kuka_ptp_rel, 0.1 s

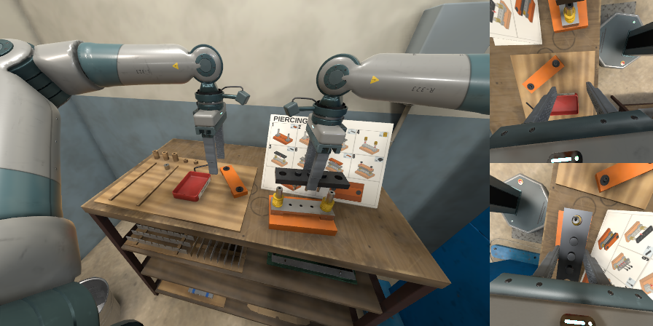R joints 116 17 -94 97 -65 91 -25, 543 -2 170, 0 0 -100, 97 25 0, 56. L joints 132 49 -111 115 -61 90 -15, 499 269 186, 0 0 -100, -97 -25 0, 74. Torso joints 578. Base. Head 22 33. Camera 139 36 463, 77 30 -56, 37 -93 0

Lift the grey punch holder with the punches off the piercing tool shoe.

R: PTP_REL {A1 0.33, A2 1.18, A3 -0.02, A4 0.09, A5 0.23, A6 0.53, A7 -0.96}
R: GRIP(45.6)
L: PTP_REL {A1 -0.15, A2 -0.80, A3 0.13, A4 -0.24, A5 0.23, A6 -0.31, A7 0.44}
L: GRIP(77.9)
